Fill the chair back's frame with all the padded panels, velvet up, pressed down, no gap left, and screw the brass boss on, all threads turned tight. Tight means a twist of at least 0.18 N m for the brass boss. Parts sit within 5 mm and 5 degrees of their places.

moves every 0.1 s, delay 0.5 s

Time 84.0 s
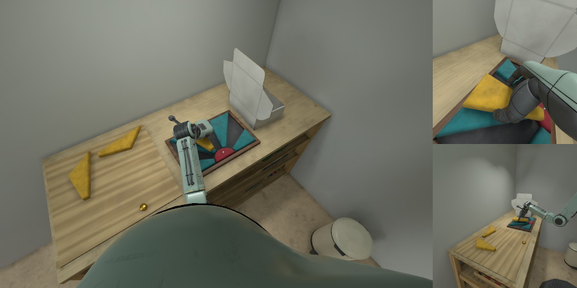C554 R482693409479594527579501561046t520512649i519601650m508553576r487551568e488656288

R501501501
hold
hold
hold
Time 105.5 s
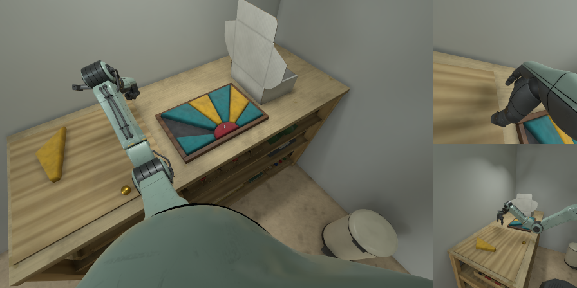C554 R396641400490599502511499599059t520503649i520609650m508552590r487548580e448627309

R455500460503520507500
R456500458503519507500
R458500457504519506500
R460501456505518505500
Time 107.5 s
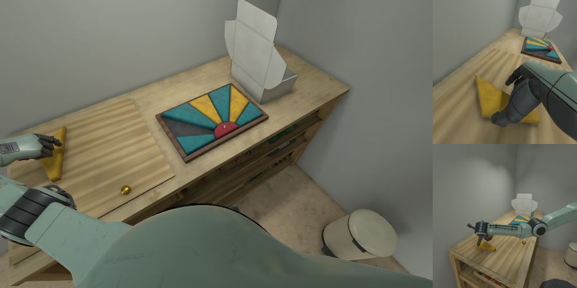C554 R337647349477591536584499555059t520503649i520609650m508552590r487548580e407602278

R500507500t500505500i500495500
R500504500t500505500i500494500
Rt500505500i500494500
R500500500t500505500i500495500
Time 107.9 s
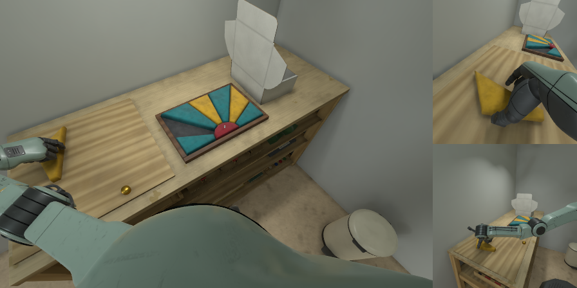C554 R337653349477591535584500555059t520503649i520609650m508552590r487548580e407601278

Rt500501500i500499500
Rt500505500i500495500m500500499r500500499
Rt500510500i501489500m500499496r500500496
Rt500513500i501486500
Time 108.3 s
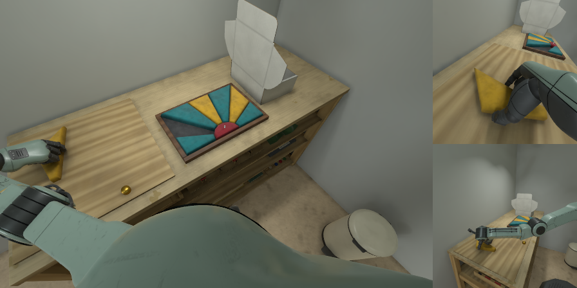C554 R337655349477591535584500555051t520508649i520603650m508552590r487548580e407601278

R501499500m500500496r500500496
R501493500t501515499i501486499m500500496r500500497
R500485500m500500496r500500497
R500476500m500500496r500500497
R502472500m500500496r500501497
R506477500500499500500
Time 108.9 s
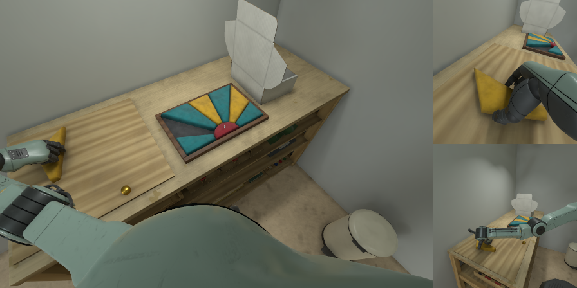C554 R337655349477591535584500555048t519509649i519601650m508552585r487548575e407601278

R510486500500498500500m500501497r500501497
R516494500500497500500
R522498500500496500500
R527500500501495500500t500514500m500501498r500502499
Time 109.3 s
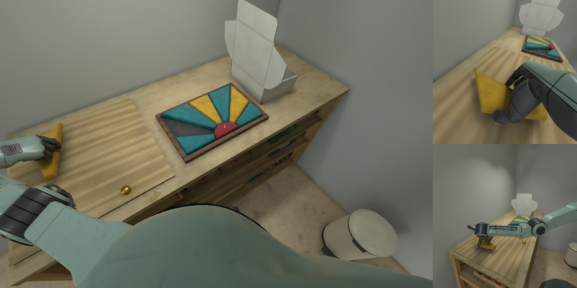C554 R338644349477591535584500555048t520509649i519601650m508552580r487549571e408602278

R530500501501495500500
R532500501500495500500
R534500502500494500500
R538501503500493499500
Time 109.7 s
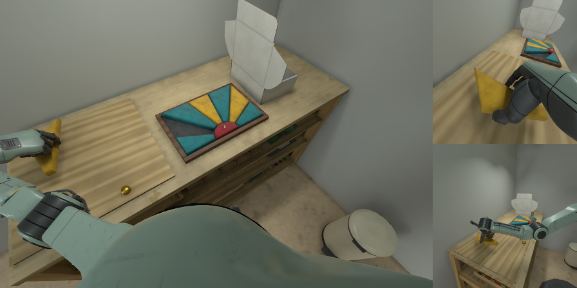C554 R344642349475591533581500559049t520509648i519601650m508553577r487550569e414614278

R541500503500493499500
R544500504500493500500
R549500506500492500500
R553500508500491500500
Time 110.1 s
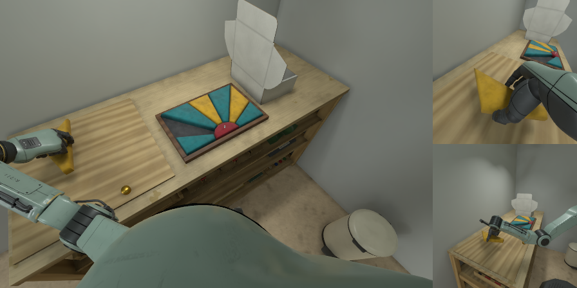C554 R358642349472591531575501566049t519509649i519601650m508554576r487552568e425629277

R557500511500490499500
R559500513501489499500
R559500514500489500500
R559500515500489500500
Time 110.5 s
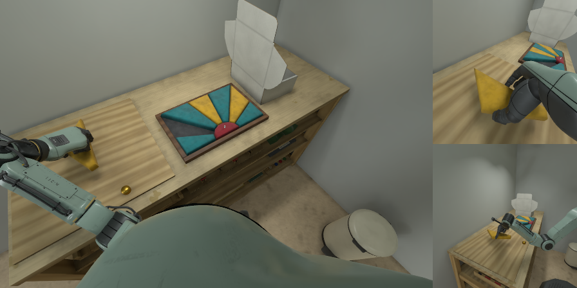C554 R378642351468591528566501575049t519509649i519601650m508554576r487552568e440643276

R558499517500489500500
R556500519500490499500
R553500519501491499500
R550500519501491500500
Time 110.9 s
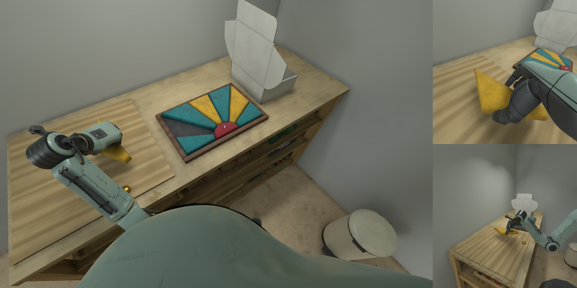C554 R404642356464591522553501585049t519509649i519601650m508554576r487552568e458653277

R549500520500491500500
R548499522500491500500
R548500523500491499500
R549500525500491499500
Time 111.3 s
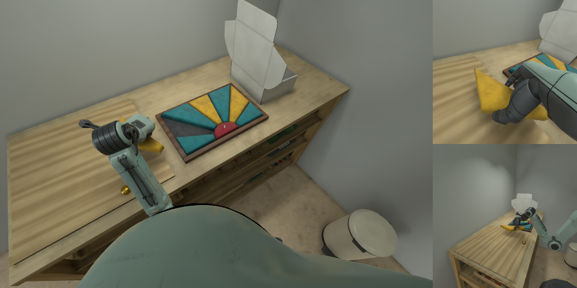C554 R431642364461591515536500593049t519509649i519601650m508554576r487552568e474657278

R544501524501492500500
R537504521501493500500
R526505515500495500500
R515505509500497500500
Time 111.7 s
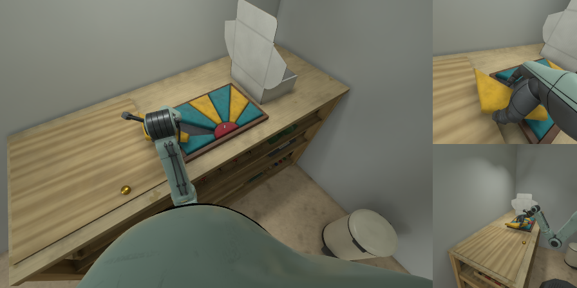C554 R450642372459591510524500597049t519509649i519601650m508554576r487552568e485658283

R507505504
R503503501
R502501500500500500500
hold
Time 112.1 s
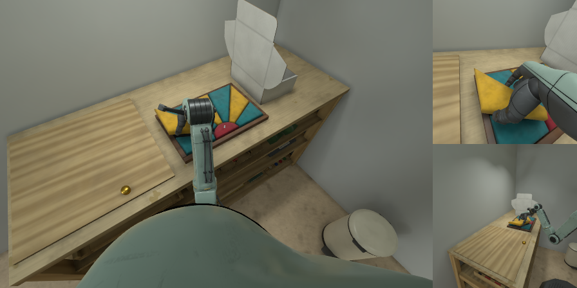C554 R466643381458591505512500599049t519509649i519601650m508554576r487552568e494656289

hold
hold
R500502500
R500506500
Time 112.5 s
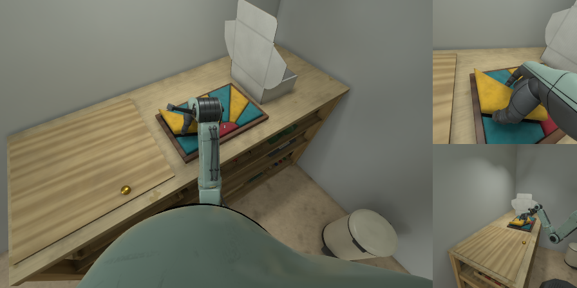C554 R469645383458591505511500599049t519509649i519601650m508554576r487552568e495656289

R500508500
R500508500
R500507500
R500505500
hold
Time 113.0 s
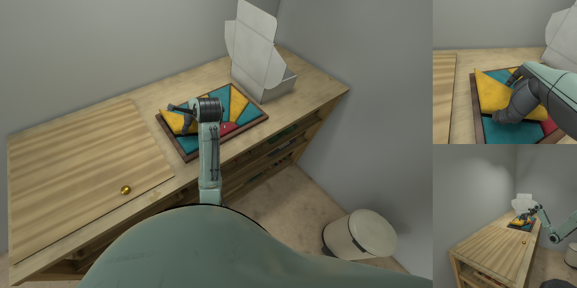C554 R469646383458591504511500599049t519509649i519601650m508554576r487552568e495656288

Rt501511500i501490500
Rt500504500i500497500
Rt500499500i500501500
hold
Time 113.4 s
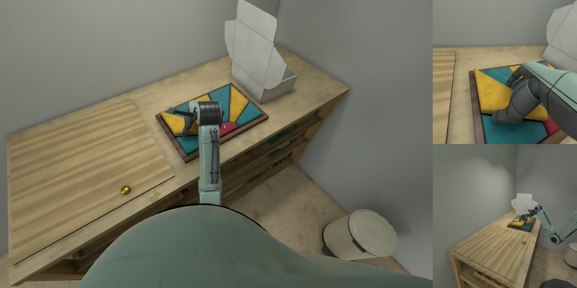C554 R469649383458591504511500599049t519509649i519601650m508554576r487552568e495657286

R500500500t500499500
Rt500499500i500501500
Rt500497500i500503500
Rt500496500i500506500m500499505r500498504
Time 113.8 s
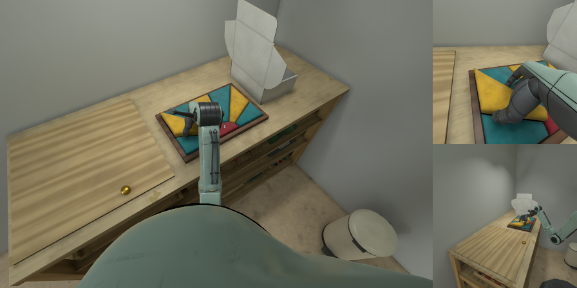C554 R469649383458591505511500599051t519508649i519602650m508554576r487552568e495657286

Rt500497500m500498508r500499506
Rt500499500m500498509r500499506
R500499500m500500507r500499506
R500496500m500501505r500498505
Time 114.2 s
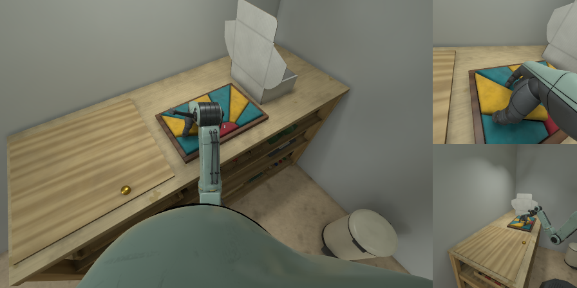C554 R469649383458591505511500599052t519507649i519603650m508554576r487552568e495657286

R500492500m500501504r500499504
R500491503
R500492507502499500500
R499496517504499500500r500500501
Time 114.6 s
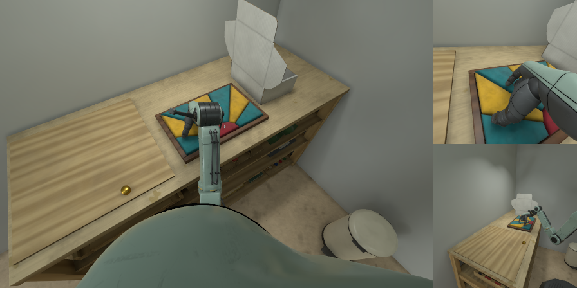C554 R469649383458591505511500599057t519504649i519608650m508551586r487550575e495657286

R499499527506500499500
R499502529506501499500
R500505525506501499500
R500507515504500500500
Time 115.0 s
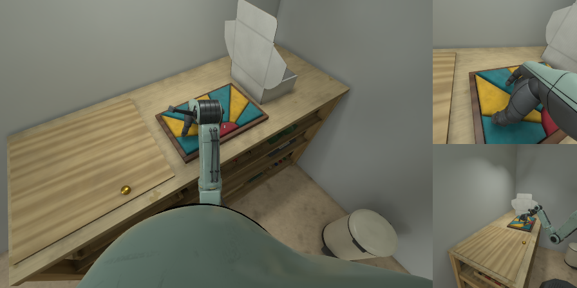C554 R469646384458591505511500599058t519504649i519608650m508552589r487549579e495656289

R500508505
R500507500
R500506499
hold
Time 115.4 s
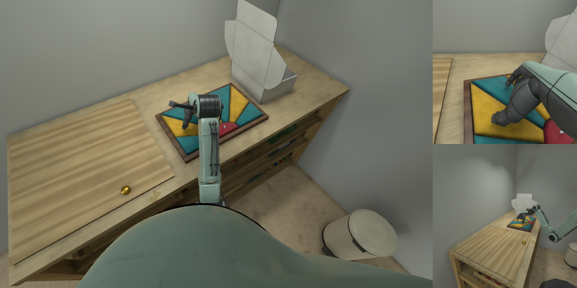C554 R469647396459591513510491599058t519504649i519608650m508552589r487549580e495654292

hold
hold
R498504500
R498500500e499498495
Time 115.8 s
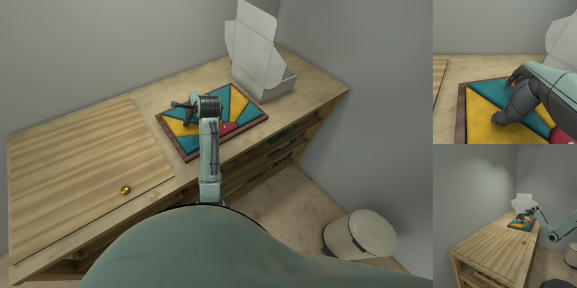C554 R469648398459590514510490599057t520504649i519608650m508552589r487549580e495655292

R499495500t498499500e499492494
R499487500e500486495
R500480499t500501500e500481498
R500476499t501501500e500479500
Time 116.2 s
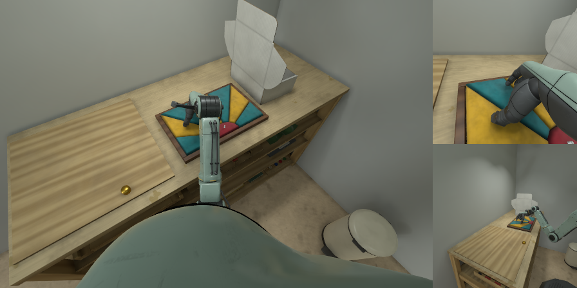C554 R469649398459590513510490599057t521504649i519608650m508552589r487549580e495654292

R500473500e500478503
R500475501e500479502
R500479500e500480500
R500481500e500480499
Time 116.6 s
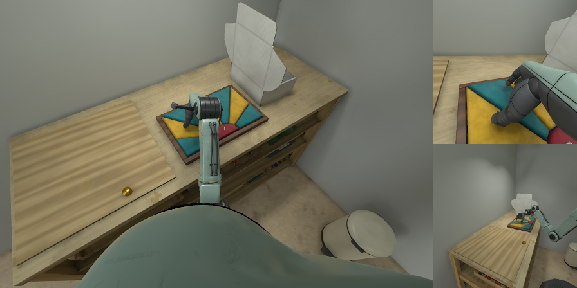C554 R468650397459590514510490599058t519503649i519608650m508552589r487549580e495654291

R500480500e500480499
R500480500e500480499
R500480500e500480499
R500479500e500480499
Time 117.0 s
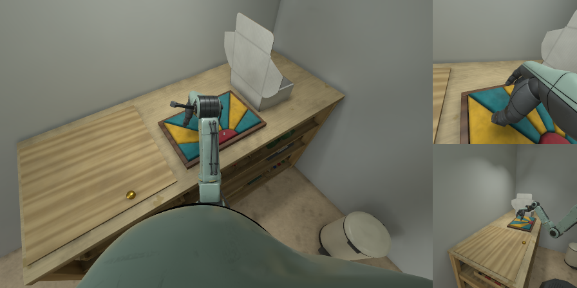C554 R468648397459590514510489599057t519504649i519608650m508552589r487549580e495653291

R500479500e500480500
R500480500e500480499
R500481500e500480499
R500480500e500480499
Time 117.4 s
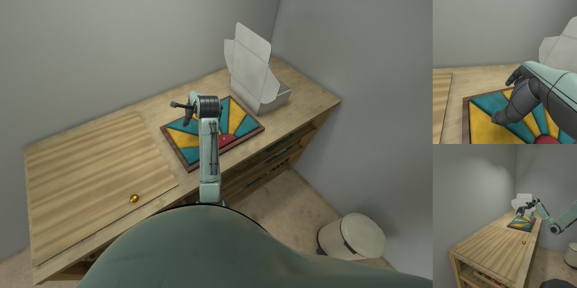C554 R468648397459590514510489599057t519504649i519608650m508552589r487549580e495655291

R500479500e500480500
R500480500e500480499
R500480500e500480499
R500480500e500480499
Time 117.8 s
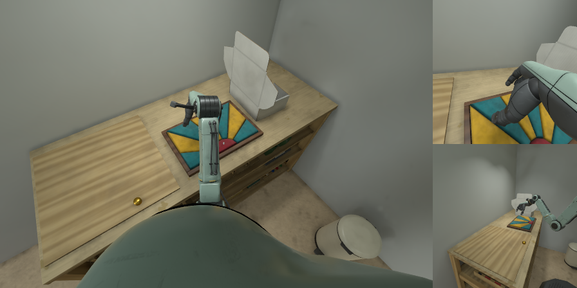C554 R468648397459590514510489599057t519504649i519608650m508552589r487549580e495655291

R500479500e500480500
R500481500e500481499
R500485500e500482497
R500490500e500486496
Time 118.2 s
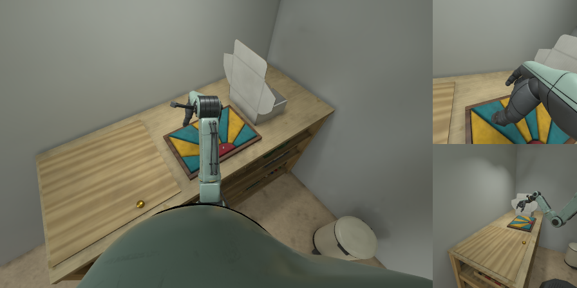C554 R468648397459590514510489599057t519504649i519608650m508552589r487549580e495654291

hold
hold
hold
hold
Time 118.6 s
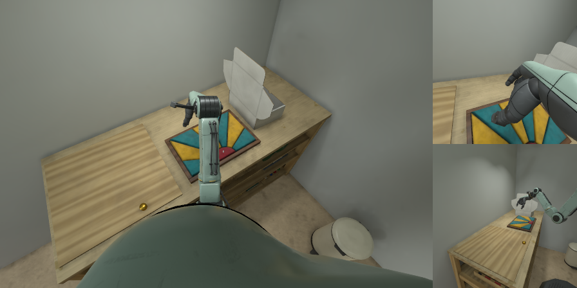C554 R468649397459590514510489599057t519504649i519608650m508552589r487549580e495655291

hold
hold
Rt500498500i500502500
Rt500494500i500507500
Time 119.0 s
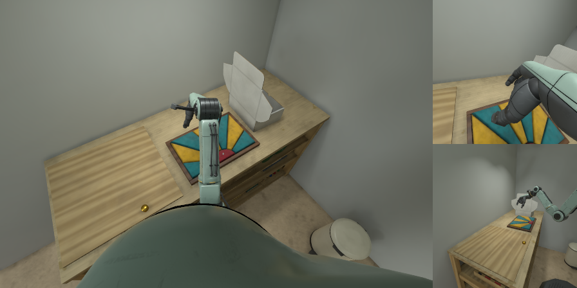C554 R468650397459590514510489599057t519504649i519608650m508552589r487549580e495655290

Rt500488500i500512500
Rt500486499i501511499
Rt500489498i501508498
Rt500495499
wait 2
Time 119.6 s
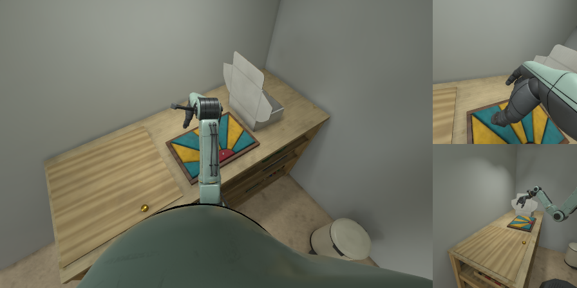C554 R468650397459590514510489599072t519495649i519620650m508552589r487549580e495655290

hold
R498502495500498499500t500501500i499501499
R494505490500496498500t500504501i499498500
R488509482499492496500t500507501i500495500
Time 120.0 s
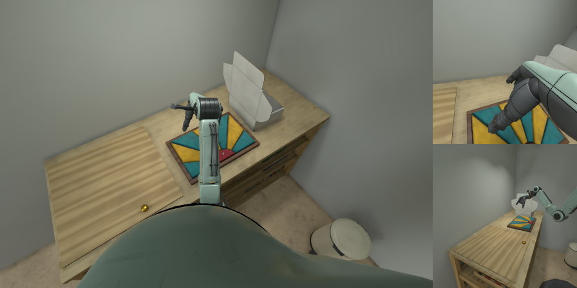C554 R468650397459590514510489599080t519487647i520619650m508552589r487549580e495655290

R483514474499487495500t500509501i500495499
R477520465499483493500t500510500i500497498
R472524458498480492500t500510500
R470526454499478491500t500510500i500497499
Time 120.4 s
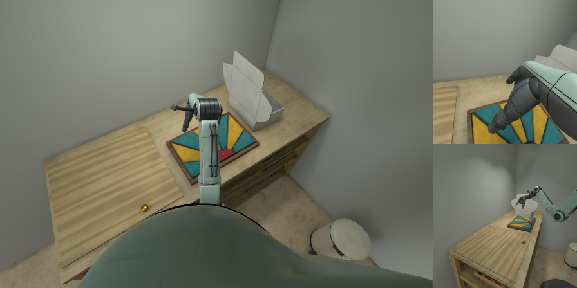C554 R467651395460591513507489599076t519489648i519615651m508552589r487549580e495656289

R470527453500477491500t500510499i500494500
R469527452500476492500t500510494i500491495
R469527452500476493500t501511487i500490490
R469528452501476493500t502510484i502490485
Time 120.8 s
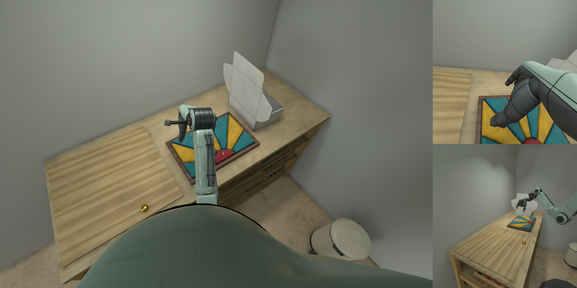C554 R456661377470595501478492597059t519503649i519609650m508552589r487549580e493659280

R469528451502476493500t501506488i502491486
R470527450502477494500t501505492i501496492
R470528451503477495500t501505496i501497496
R470532452503477496500t500501499i500501500
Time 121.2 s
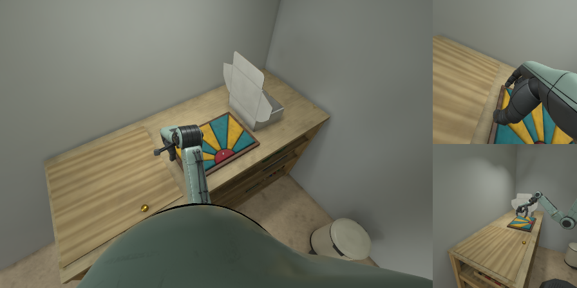C554 R443673356483598494444496583037t520518639i520596642m508552589r487549580e491663267

R472536454503478497500t500501500i500498500m500500498r500500498
R476539461503481498500t500499500i500498500m500500501r500499500
R481539469503485499500t500498501i500500499m500500501r500500501
R488530479502490500500t501505499i501495498m500500499r500500499
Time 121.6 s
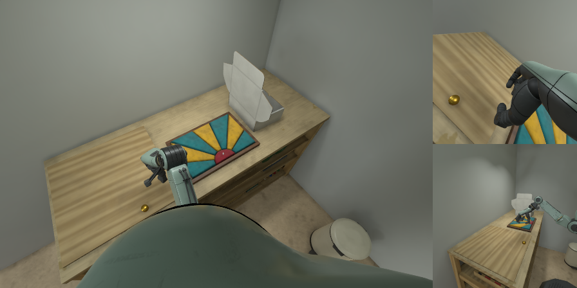C554 R432684337494600495421499561028t522524629i522589631m508552589r487549580e493665254

R493519489501495500500t500502499i500499499m499500500r500501500
R496511495500498501500m500500501
R498506497500499501500t500499500m500500501r500500501
R500502499500499500500
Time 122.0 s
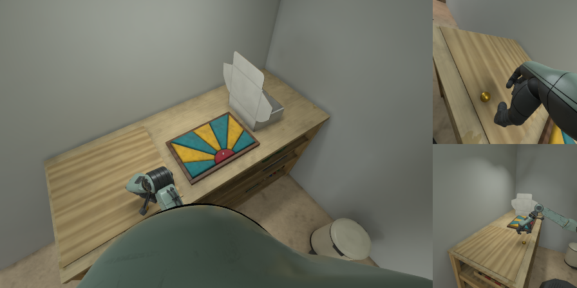C554 R421703318501600499406501534027t522524630i522588631m508552590r487548580e497665244

hold
hold
R500505500
R500511499
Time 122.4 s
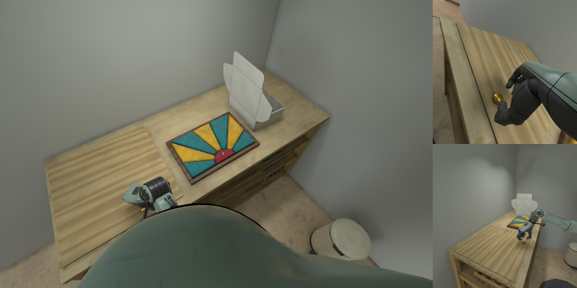C554 R419707316500600500405500530024t522526629i522586630m508552590r487549580e499665242

R501513499
R500513500
R500512500
R500510500t500502500i500499501
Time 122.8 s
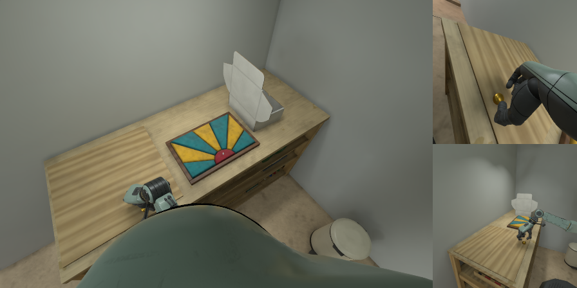C554 R419708316500600500405500530024t522526629i522587630m508552590r487549580e499665242

R500508500t500505500i500496501
R500504500i500495500
R500501500i501495500
Rt500502500i501495500
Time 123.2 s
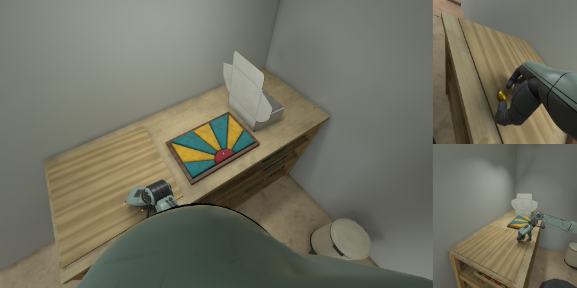C554 R419714316500600500405500530025t522526629i522587630m508552590r487549580e499665242

Ri501495500
Rt500502500i500498500
Rt500500499i500498499
Rt501503498i501496498m500500497r500500497
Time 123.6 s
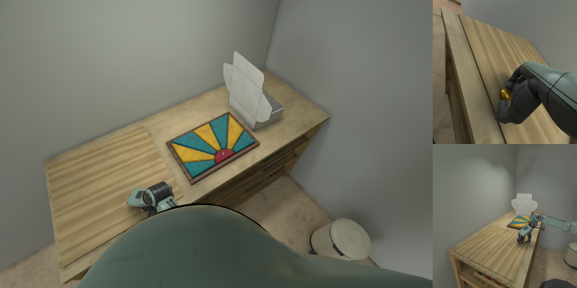C554 R419716316500600500405500530017t522531629i523581631m508552590r487549580e499665241

R500499500t501507497i501492496m500499496r500500496
R500493500m500500496
R500484501t500508498i501491497m500500496r500500497
R501475506m500500496r500500497
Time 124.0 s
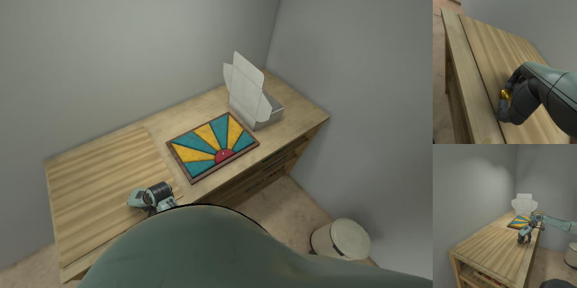C554 R419716316500600500405500530016t522531629i523579631m508552590r487549580e499665241

R503471512500499500500m500500496r500500497
R505473522500496500500m500500496r500500497
R508479533499494500500m500500496r500501497
R511489543499493500500
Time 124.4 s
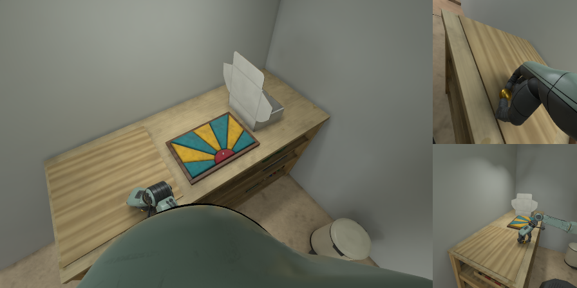C554 R420711316500600500405500530013t523533628i523578630m508552584r487549575e499665242

R516497551500492500500i502490496m500501497r500501497
R521500554500490499500
R525500553500489499500
R529499551500489500500m500501499r500502499
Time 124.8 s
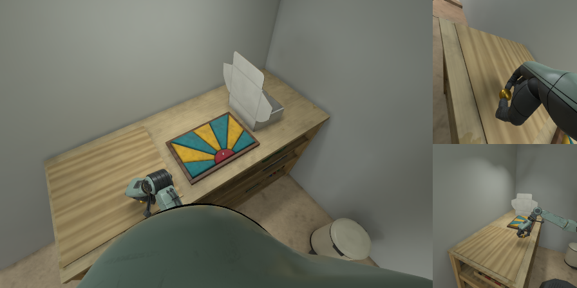C554 R422701328500600500403500524013t523533628i523578631m508552579r487549571e494665250

R533499548500489500500
R538499545500489499500
R542500541501489499500
R546500536501489500500
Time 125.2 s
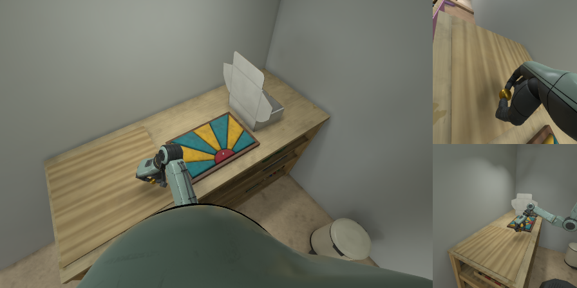C554 R431701348500600500401500510013t523533628i524578631m508553577r487550569e488662270

R549499531500488500500
R552499526500488499500
R554499522501489499500
R556499517501489499500
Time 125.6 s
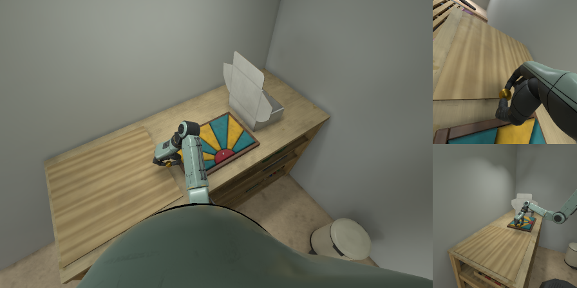C554 R450701370500600500400500491014t523533629i524578631m508554576r487552568e490654291

R558499512500489499500
R557500507500490499500
R554500504500491499500
R546503502500493499500
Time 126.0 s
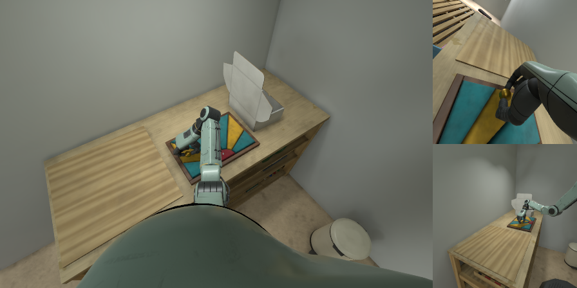C554 R470701380499600500403499475014t523533629i524578631m508554576r487552568e497645307

R537506500500494499500
R524507499500496498500
R513506499500498498500
R506504500
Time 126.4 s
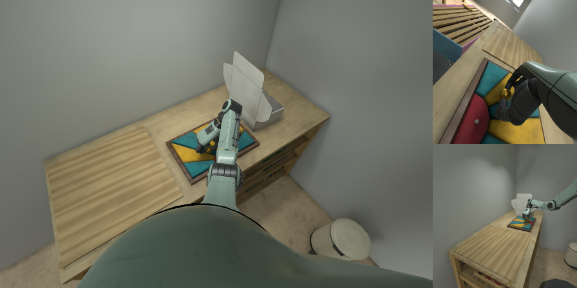C554 R495701384499600500408499460014t523533629i524578631m508554576r487552568e508636317

R502502500
hold
R500500500
hold
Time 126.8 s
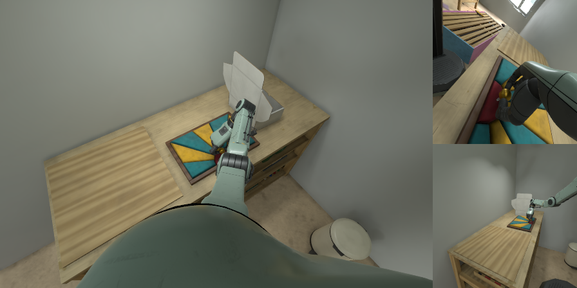C554 R507703384500600500411500454014t523533629i524578631m508554576r487552568e513631320

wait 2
R500501499
R500503499
R499505499
R499505500
R500505500501499501500
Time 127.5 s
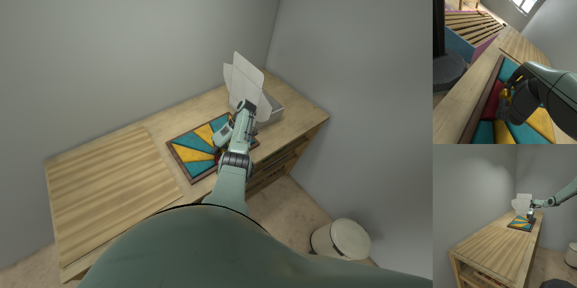C554 R508704384500600500411500454014t523533629i524578631m508554576r487552568e514630321

R500505500
R500505500500500500500
R500505500
R499503500
